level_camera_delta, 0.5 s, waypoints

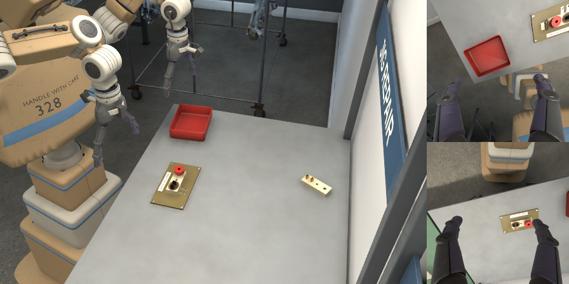R -245 689 819, 0 100 0, 52 0 86, 126, tips 0 -74 146, 0 74 147. L -101 681 1113, 0 100 0, -52 0 -86, 126, tips 0 75 146, 0 -74 147. Base. Camera 1699, 0 64 77, 100 0 0

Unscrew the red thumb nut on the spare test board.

R505501501 L505502501 B561537615
